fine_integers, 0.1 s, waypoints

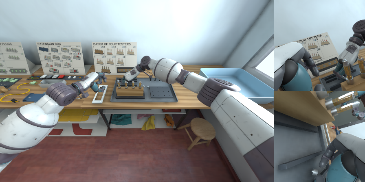R 871 92 29, 43 39 -81, -59 81 8, 9, tips 24 37 133, 27 79 135, 8 54 93. L 703 217 134, 45 -39 -80, -85 7 -51, 10, tips 24 -36 133, 26 -80 135, 9 -54 93. Base. Head 0 45. Camera 232 0 544, 71 0 -71, 0 -100 0
87082,9230,2857,-7585,24448,3537,887,2439,3735,13326,2653,7883,13489,818,5440,9314,70284,21719,13398,-18482,22226,-9470,1044,2407,-3648,13311,2591,-8020,13513,894,-5442,9284,0,0,0,2,7856

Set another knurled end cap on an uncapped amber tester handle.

87086,9229,2481,-7584,24451,3535,939,2442,3729,13326,2614,7974,13480,813,5443,9328,70291,21718,13392,-18482,22226,-9469,978,2410,-3620,13343,2555,-8015,13503,895,-5445,9296,10,5,-4,-71,7857
